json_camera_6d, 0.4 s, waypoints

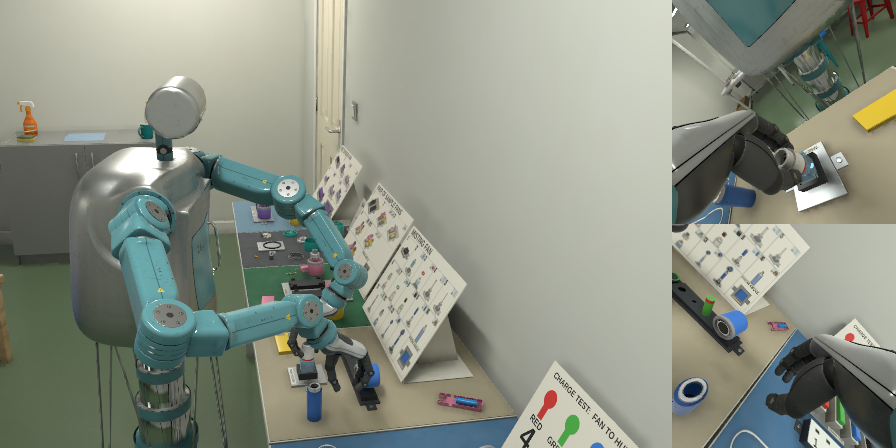R 24 342 1388, -2 94 33, 96 -7 26, 28, tips 16 25 124, 24 68 125, 6 68 125. L -71 313 1624, -3 94 33, 92 -11 38, 26, tips 15 -26 124, 24 -66 125, 6 -66 125. Base. Camera 920, 2 -94 -34
{"right": {"position": [0.024, 0.342, 1.388], "rotation": [-0.265, -0.325, 0.908, 0.964, -0.072, 0.256], "gripper": 0.028, "thumb": [0.016, 0.025, 0.124], "index": [0.024, 0.068, 0.125], "middle": [0.006, 0.068, 0.125]}, "left": {"position": [-0.071, 0.313, 1.624], "rotation": [-0.398, -0.318, 0.860, 0.917, -0.108, 0.384], "gripper": 0.026, "thumb": [0.015, -0.026, 0.124], "index": [0.024, -0.066, 0.125], "middle": [0.006, -0.066, 0.125]}, "base": [0.000, 0.000, 0.000]}

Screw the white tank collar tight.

{"right": {"position": [0.024, 0.343, 1.389], "rotation": [-0.265, -0.325, 0.908, 0.964, -0.071, 0.256], "gripper": 0.028, "thumb": [0.016, 0.025, 0.124], "index": [0.024, 0.069, 0.125], "middle": [0.006, 0.068, 0.125]}, "left": {"position": [-0.070, 0.313, 1.624], "rotation": [-0.416, -0.309, 0.855, 0.909, -0.120, 0.399], "gripper": 0.027, "thumb": [0.015, -0.024, 0.124], "index": [0.024, -0.067, 0.125], "middle": [0.006, -0.068, 0.125]}, "base": [0.000, 0.000, 0.000]}
